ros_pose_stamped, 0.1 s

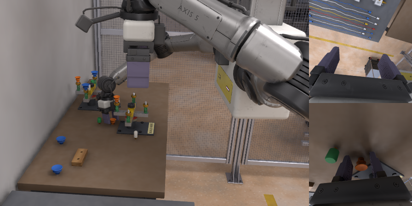R 508 -385 872, -13 13 -98, -71 -71 0, 43. L 380 439 1387, 0 0 -100, 0 -100 0, 94. Base. Camera 378 1058 1592, -5 -92 -40, -100 4 4
right_pose: {position: {x: 0.5078, y: -0.3850, z: 0.8719}, orientation: {x: -0.920, y: 0.382, z: 0.083, w: 0.035}}
right_gripper: {position: 0.0430}
left_pose: {position: {x: 0.3802, y: 0.4394, z: 1.3866}, orientation: {x: -1.000, y: 0.000, z: 0.000, w: 0.000}}
left_gripper: {position: 0.0940}
base: {forward: 0.0000, left: 0.0000, turn_left: 0.000}

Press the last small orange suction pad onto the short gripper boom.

right_pose: {position: {x: 0.5078, y: -0.3850, z: 0.8709}, orientation: {x: -0.920, y: 0.382, z: 0.083, w: 0.035}}
right_gripper: {position: 0.0030}
left_pose: {position: {x: 0.3802, y: 0.4397, z: 1.3868}, orientation: {x: -1.000, y: 0.000, z: 0.000, w: 0.000}}
